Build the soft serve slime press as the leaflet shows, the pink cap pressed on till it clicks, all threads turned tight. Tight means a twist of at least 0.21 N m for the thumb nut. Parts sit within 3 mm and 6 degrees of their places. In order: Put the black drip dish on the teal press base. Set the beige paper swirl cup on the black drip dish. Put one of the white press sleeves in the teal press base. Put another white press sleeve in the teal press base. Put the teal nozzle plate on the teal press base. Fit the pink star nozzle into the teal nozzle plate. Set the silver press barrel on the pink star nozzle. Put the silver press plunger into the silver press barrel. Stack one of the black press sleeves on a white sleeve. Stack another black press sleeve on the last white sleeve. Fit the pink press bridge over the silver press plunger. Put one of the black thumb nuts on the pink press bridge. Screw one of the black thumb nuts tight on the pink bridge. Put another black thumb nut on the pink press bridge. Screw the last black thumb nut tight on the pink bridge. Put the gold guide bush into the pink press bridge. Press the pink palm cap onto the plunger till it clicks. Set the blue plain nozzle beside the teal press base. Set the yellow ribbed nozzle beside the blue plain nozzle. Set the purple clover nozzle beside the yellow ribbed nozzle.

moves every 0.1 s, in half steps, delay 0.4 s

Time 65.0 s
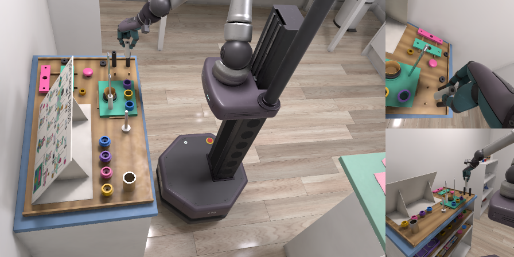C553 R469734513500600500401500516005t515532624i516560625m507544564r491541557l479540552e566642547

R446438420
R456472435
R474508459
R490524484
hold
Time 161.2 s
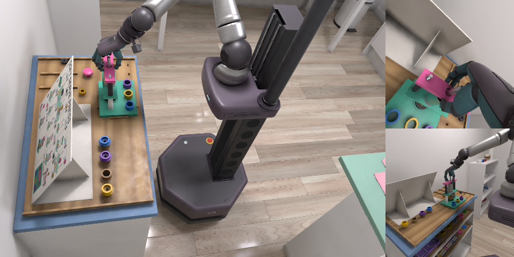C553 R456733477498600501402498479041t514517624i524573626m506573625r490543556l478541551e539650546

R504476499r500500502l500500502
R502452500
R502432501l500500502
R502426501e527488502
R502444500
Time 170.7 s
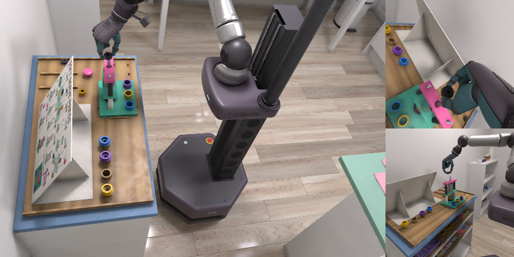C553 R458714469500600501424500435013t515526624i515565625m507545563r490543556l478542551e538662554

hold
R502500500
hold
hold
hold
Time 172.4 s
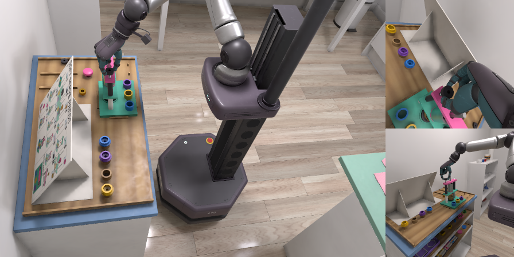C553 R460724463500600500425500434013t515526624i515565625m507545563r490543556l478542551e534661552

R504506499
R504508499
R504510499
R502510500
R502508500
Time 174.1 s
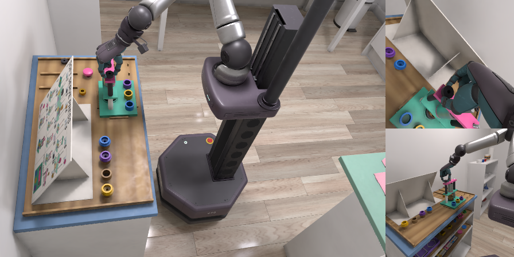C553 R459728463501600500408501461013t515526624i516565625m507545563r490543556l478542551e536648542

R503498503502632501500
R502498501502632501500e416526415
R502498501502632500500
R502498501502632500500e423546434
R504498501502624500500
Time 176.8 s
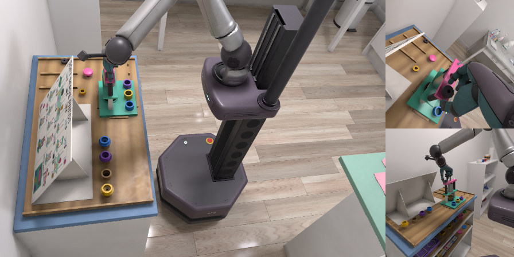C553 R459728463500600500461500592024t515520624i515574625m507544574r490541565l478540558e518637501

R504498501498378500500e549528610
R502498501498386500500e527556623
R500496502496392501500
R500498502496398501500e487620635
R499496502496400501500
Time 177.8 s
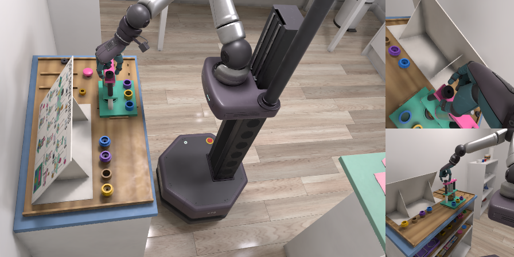C553 R459728463501600500420501441023t515520624i515574625m507543574r490541566l479539559e535652545

R504498499498370500500
R504500499500370500500e404562426
R502498500500370500500
R501498498500398500500
R501496498502440500500
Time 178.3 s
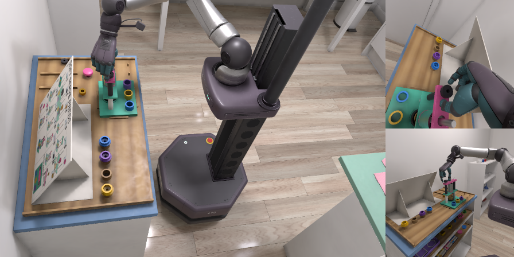C553 R459728463500600500496500400023t515520624i515574625m507543574r490541566l479539559e521686554

R504498499502476500500
hold
hold
hold
R500498500
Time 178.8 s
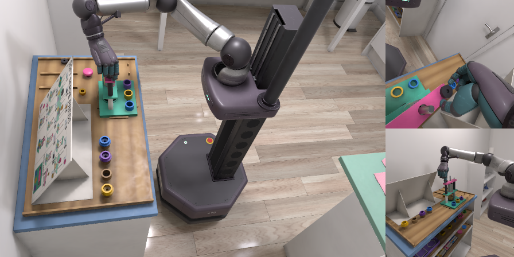C553 R459728463500600499565499424023t515520624i515574625m507543574r490541566l479539559e504694539

Rt500504500i500496500
hold
Rt500504500
Rt500503500i500496500
Rt500503500
Rt500503500i500496500
Rt500503500i500496500
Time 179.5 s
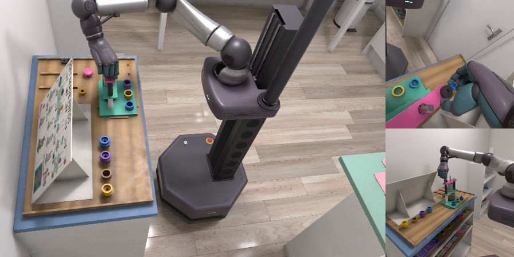C553 R459728463500600500566500425020t515523624i515571625m507543574r490541566l479539559e503693538

Rt500499500i500501500
Rt500505499i500496499m500500499r500500499
Rt501510498i502490498m500500497r500500497l500500498
R502500500500510500500t501514497i502487497
R502500500500548500500m500500497r500500497l501500497e529498536
R504500501500590502500t501514496i501487496m500500497r500500497e559494568
R504500501500618502500m500500497l501501498
R504500499500628500500m500500497r500500497l500500498
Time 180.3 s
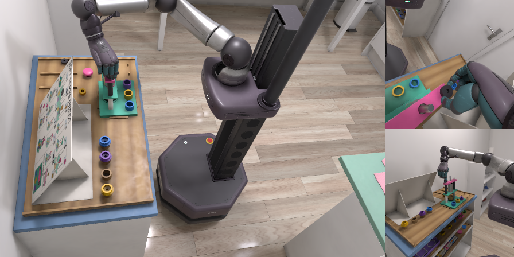C553 R459728463500600500566500425013t515527624i516566625m507543572r490541565l479540558e503693538

R502500500498630500500m500500497l500500498e594426560
R502500500499628502500
R504500499499620502500t503514497m500500497r500501497l500501498e582372507
R503500497499612502500
R503500497499606502500e560332434
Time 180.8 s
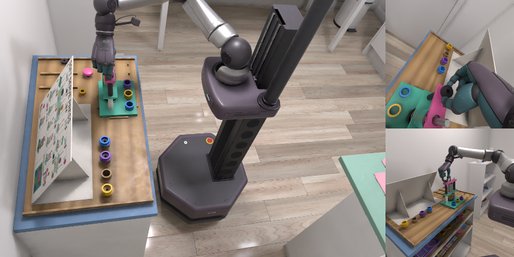C553 R459728463501600501498501400012t514527624i515566625m507543568r490541561l479540555e516689551

R503500497500604502500m500501498r500501498l500501498
R504500499500602502500e540340373
R504500499500602502500
R502500500500606502500e508402362
R500500500500612502500
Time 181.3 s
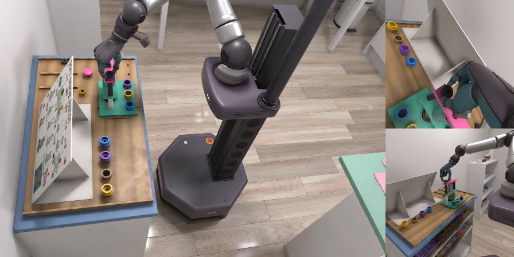C553 R459728463501600500421501439012t515527624i515565625m507543565r490541558l479541552e533660550

R500498498500620502500e460466384
R500498498503626503500
R500498498502630501500e421512412
R500498500502630501500
R500498500502630500500e413542430
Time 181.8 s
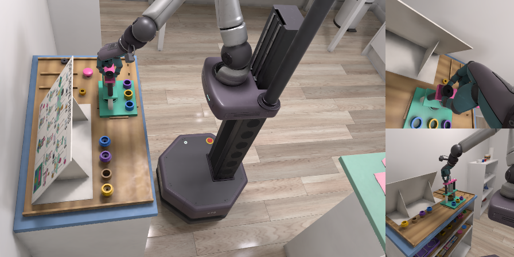C553 R459728463501600499401502516012t514528624i515566625m507544563r490542556l478542551e538632522

R500498500502630500500
R502498500502628500500e421552447
R502498500504598499500
R502498500504554499500
R502498500501520498500
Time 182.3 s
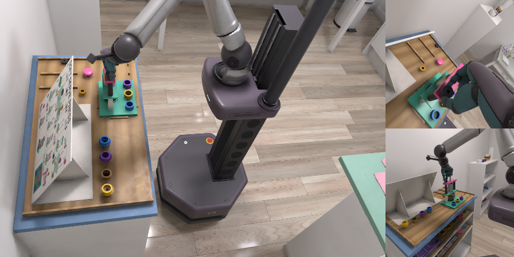C553 R459728463500600499459501591013t514527624i515566625m507544563r490542556l478542551e523634503

hold
hold
R500498500500500500500t504512497i502488497r499501500
Rt502506499i501495499
Rt500499500i500501500r500499500
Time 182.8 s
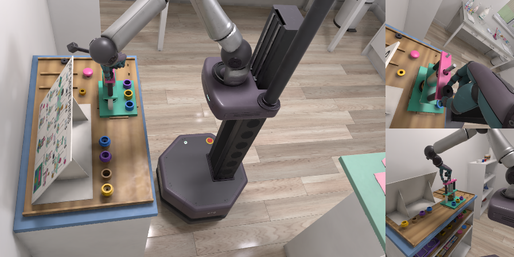C553 R459728463500600500511500599013t514528624i515566625m507544563r490542556l478542551e513641496

Rt500497500i500502500r501499500
Rt500495500i500504500
Rt501493500i500506500m500499504r500499502l500499501
Rt501495500i500505500m500499507r500499506l500498505
Ri500502500m500499507l500499504
R502498501500498500500m499500506l501499506
R502498501500468500500m499500504r499500502
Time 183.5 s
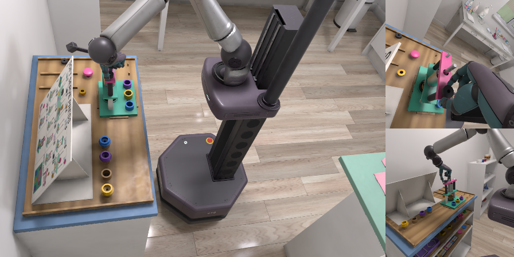C553 R459728463500600500512500599018t514524624i515570625m507544563r491542556l478542551e512641496

R502500501500424500500m500500503r499500502l501499504e537472526
R502498501500388500500l500500502
R504498501500372500500r500500502e573456557
R502498500500368500500r500500502l500500501
R502500500500368500500e581468573
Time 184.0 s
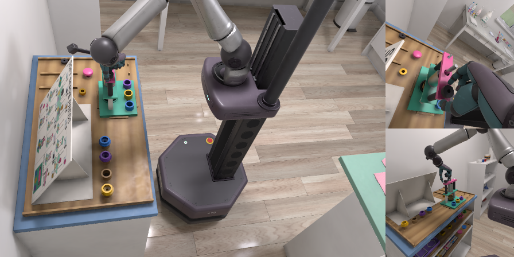C553 R459728463501600500501500600023t515520624i515573625m506543572r490541563l479539558e513640496

R504500499500368500500
R504500501500368500500e570498596
R504500501498376500500
R502498501498386500500e529548621
R502498501498394500500
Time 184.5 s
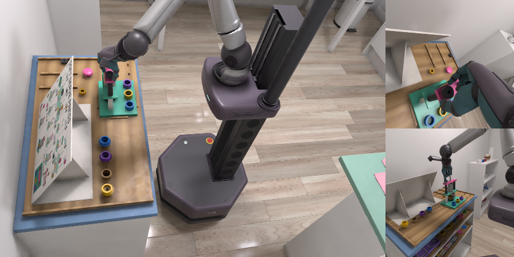C553 R459728463501600500418501557023t515520624i515573625m507543574r490540566l479539560e529632508

R500496502496398501500e486614641
R499496502496400501500
R499496502498400500500e457668621
R500498502498396500500
R502500501500390500500e435672555
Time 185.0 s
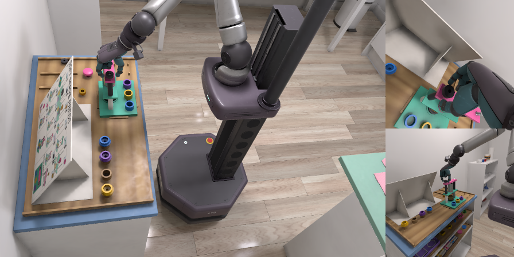C553 R460729463501600501405501470023t515520624i515573625m507543574r490540566l479539560e538637531

R504500499500382500500
R504500499500374500500e411628480
R502498500500368500500
R502498500500366498500e403568429
R502498500500366498500
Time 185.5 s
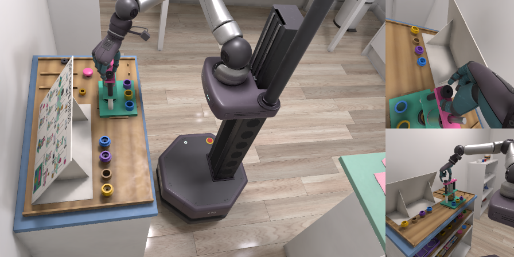C553 R459728463501600501455501411023t515520624i515573625m507543574r490540566l479539560e529672555

R503498497500374498500
R503498497500412500500
hold
R502496501502486501500
hold
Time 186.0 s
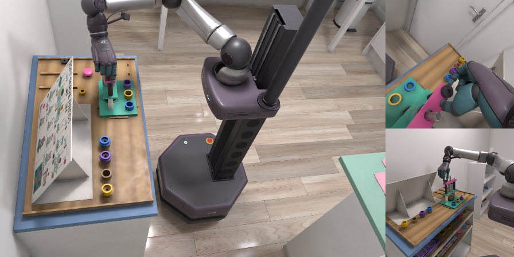C553 R459728463500600500551499414023t515520624i515573625m507543574r490540566l479539560e509692545

hold
Rt500505500i500495500
hold
Rt500505500i500495500
Rt500504500i500495500
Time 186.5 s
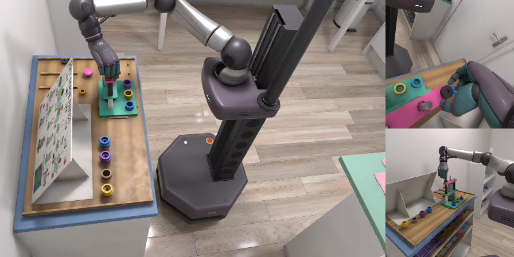C553 R460728463500600500574499432023t515520624i515573625m507543574r490540566l479539560e502692536

Rt500504500i500495500
Rt500504500i500495500
Rt500502499i500497499
Rt501507498i501492498m500500499r500500499l500500498
Rt501513497i502487496m500500497r500500497l501500497
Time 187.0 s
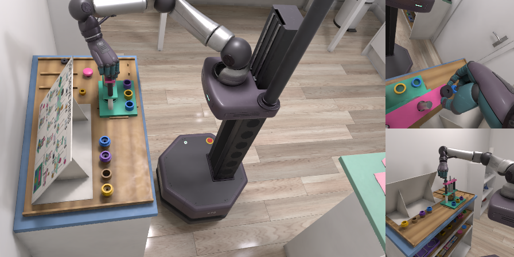C553 R460728463500600500574500432014t515526624i515567625m507543574r490540566l479539560e502692536

Rt501514497i502486496
R502498500500508500500t501514497i502486496m500500497r500500497l501501497
R502500500500546500500t501514496m500500497r500500497
R502500500500588500500m500500497l500500498
R502500501500618500500m500500497r500500497l500500498e585472589
R502500500500630502500
R502500500499632502500m500500497r500501497l500501498e599434569
R502500500499632502500
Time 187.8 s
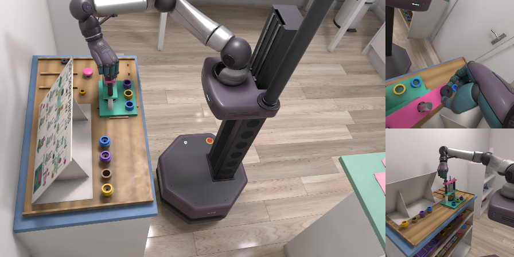C553 R459728463500600500568500426012t515527624i515565625m507543570r490540562l479540556e503692538

R502500500499626502500e594374515
R504500499499620502500m500501498r500501498l500501498
R504500499499614502500
R504502499499608502500e564310382
R503502497500604500500t503514497m500501499r499501499
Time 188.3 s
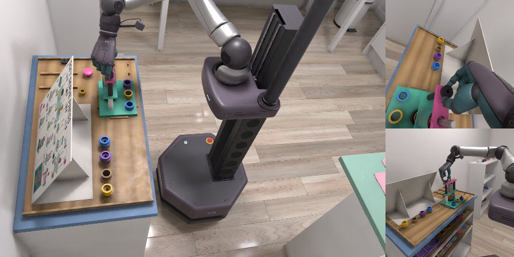C553 R459728463501600501478501402012t514527624i515565625m507543565r490541558l478541553e523679554

R501502498500602500500
R502500500500602502500e528392333
R502498500500608502500
R500498500500618502500e475472389
R500498500500628502500
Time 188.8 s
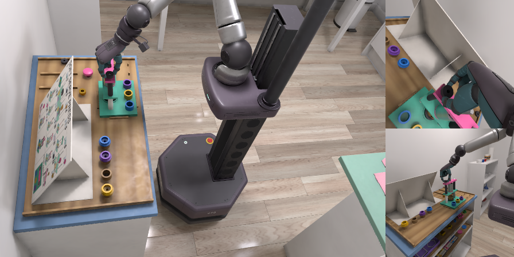C553 R459728463501600500411501454012t513528624i515565625m507544563r490542556l478542551e539641536

R500498500500632502500e421518428
R500498500502634501500
R502498500502634500500t504515496r500501500e402546441
R501498498504634499500
R501500498502634500500e412558451
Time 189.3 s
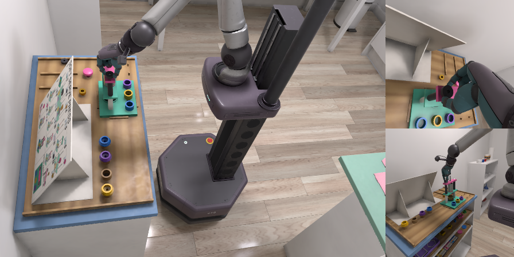C553 R459728463501600499407501537013t514527624i515565625m507545563r489542556l478542551e539626507

R501498498503608497500
R501498498501564498500
R502498500501526498500t506514496
hold
hold
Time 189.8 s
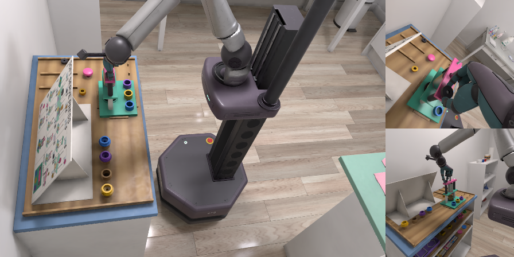C553 R459728463499600499483501599013t513527624i515565625m507545563r490543556l478542551e520635494

hold
R500498502500500500500
hold
hold
hold
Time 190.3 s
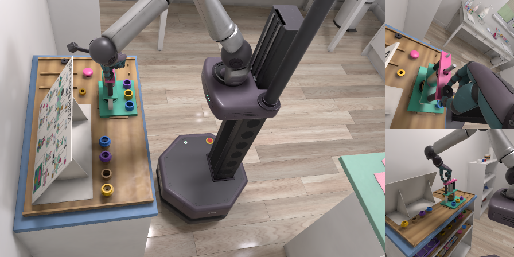C553 R459728463500600500512500599012t514528624i515565625m507545563r490543556l478542551e515638491

Rt503509498i501492498
Rt500501500i500499500
Rt500498500i500502500
Rt500496500i500504500
Rt501493500i500508500m500499502r500499501l500499501
Rm500499505r500500503
Rt501497500i500504500m500498507r500498506l501498505
R504500501m499499507r500499504l501499504
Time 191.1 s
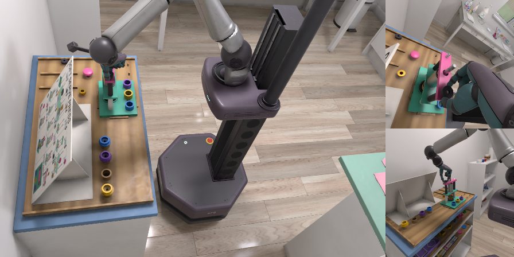C553 R459728464499600500512500599016t513525624i515567626m507545563r490543556l478542551e516638491

R502500501500482498500m499500506r500498506l501498504
R502500500500442498500r500499505l500500504
R501498498500402498500r500499503e553462531
R502498500500378500500m500500502r500500502
R502498501500370500500l501500501e582454552
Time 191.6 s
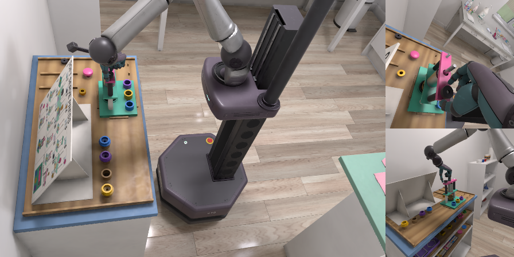C553 R459728464500600500511500599023t515520624i515574626m506543571r490541561l478540555e515638491

R502500501500368500500
R504500499500366500500e588464559
R504500499500366500500
R506500501498372500500e562494578
R504500501498382500500
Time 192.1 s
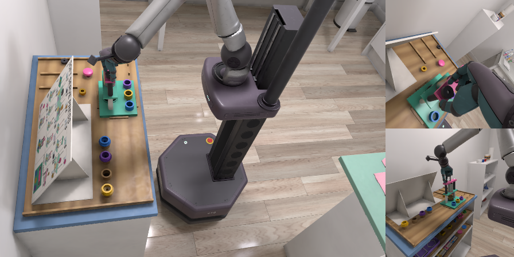C553 R459728463501600500438500578024t515520624i515574626m506543574r490540566l479539559e527630498

R502500501498390500500e506552630
R500498500498396500500
R499496502496398501500e463640682
R499494504496398501500
R501494504496394501500e440700644
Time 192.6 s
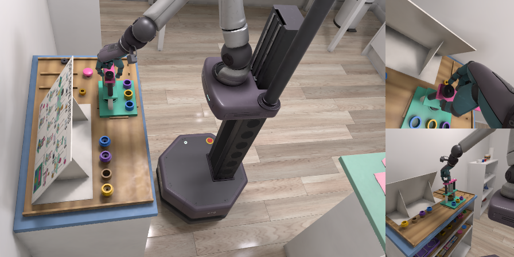C553 R460729463501600501400502492024t515520624i515574626m506543574r490540566l479539559e542627513

R500496502498388500500
R502498500500380500500
R502500500500372500500e408648501
R504500499500368498500
R504500499500366498500e399584438
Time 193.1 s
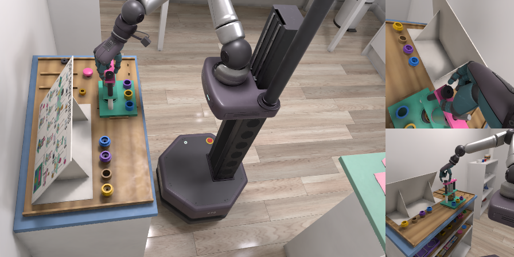C553 R459728463500600500436501423024t515520624i515574626m506543574r490540566l479539559e534656548

R504500499500366500500
R501498498500370500500e407532405
R501496498500404500500
R501498498502448500500
hold
